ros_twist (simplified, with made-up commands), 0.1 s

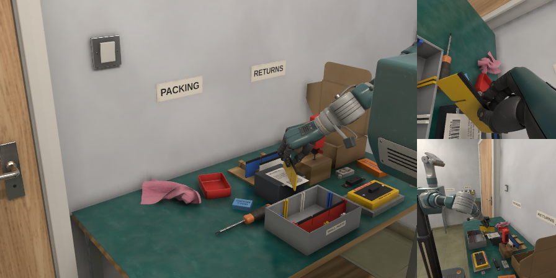R 482 -52 158, 40 -7 -92, 36 93 9, 0, tips 16 41 123, 21 55 125, 2 54 123, -10 40 66, -21 39 59. Base. Camera -396 777 721, 78 -49 -38, -53 -85 0

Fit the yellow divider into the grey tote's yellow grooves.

twist: {linear: {x: -0.155, y: 0.059, z: 0.000}, angular: {x: -0.08, y: 0.00, z: 0.66}}
gripper: {position: 0.000}
thumb: {thumb_x: 0.000, thumb_y: 0.000, thumb_z: 0.000}
index: {index_x: 0.000, index_y: 0.000, index_z: 0.000}
middle: {middle_x: 0.000, middle_y: 0.000, middle_z: 0.000}
ring: {ring_x: 0.000, ring_y: 0.000, ring_z: 0.000}
little: {little_x: 0.000, little_y: 0.000, little_z: 0.000}
cmd_vel: {linear: {x: 0.000, y: 0.000}, angular: {z: 0.00}}
